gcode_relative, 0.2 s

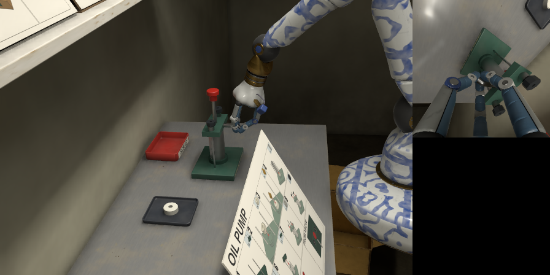R 530 -20 138, 34 7 -94, 92 18 34, 1, tips 0 -10 148, 7 2 148, -8 1 148. Base. Camera 116 1060 721, 38 -80 -47, -92 -40 -8

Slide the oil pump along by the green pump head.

G91 G1 X0.3 Y-0.3 Z0.7 A0.0 B0.0 C0.0 S58.3
M100 (thumb) 0.0 19.8 -21.9
M100 (index) -20.3 -11.8 -36.1
M100 (middle) 19.8 -11.9 -35.8
